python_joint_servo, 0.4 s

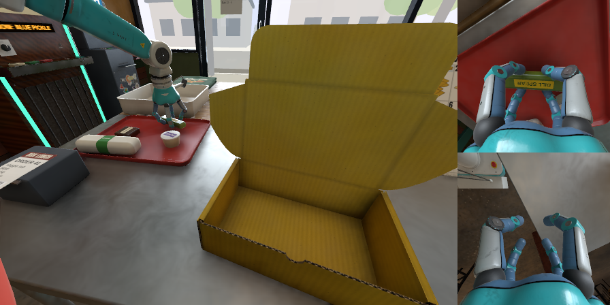R joints 67 81 -73 138 -105 70 -61, 352 -271 174, 20 9 -98, 71 -70 8, 46, tips 0 -30 123, 29 0 123, 0 29 123, -30 0 123. L joints 65 67 -91 61 -81 55 -38, 524 548 43, 12 7 -99, 72 -70 3, 40, tips 0 26 123, 27 0 123, 0 -28 123, -29 0 123. Torso joints 490. Base. Head 34 34. Camera 150 50 302, 69 46 -56, 56 -83 0
right.servo_j([1.175, 1.412, -1.274, 2.411, -1.827, 1.220, -1.058])
right.gripper.move(0.046)
right.move_thumb(0.000, -0.030, 0.123)
right.move_index(0.029, 0.000, 0.123)
right.move_middle(0.000, 0.029, 0.123)
right.move_ring(-0.030, 0.000, 0.123)
left.servo_j([1.126, 1.172, -1.589, 1.059, -1.417, 0.956, -0.663])
left.gripper.move(0.040)
left.move_thumb(0.000, 0.026, 0.123)
left.move_index(0.027, 0.000, 0.123)
left.move_middle(0.000, -0.028, 0.123)
left.move_ring(-0.029, 0.000, 0.123)
torso.move(0.490)
base.move(0.000, 0.000, 0.000)
head.move(0.594, 0.592)

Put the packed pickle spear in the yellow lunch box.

right.servo_j([1.174, 1.413, -1.274, 2.412, -1.827, 1.219, -1.058])
right.move_index(0.030, 0.000, 0.123)
right.move_middle(0.000, 0.030, 0.123)
right.move_ring(-0.029, 0.000, 0.123)
left.servo_j([1.205, 1.330, -1.582, 1.353, -1.460, 1.015, -0.651])
left.gripper.move(0.025)
left.move_thumb(0.000, 0.018, 0.120)
left.move_index(0.015, 0.000, 0.119)
left.move_middle(0.000, -0.015, 0.118)
left.move_ring(-0.018, 0.000, 0.119)
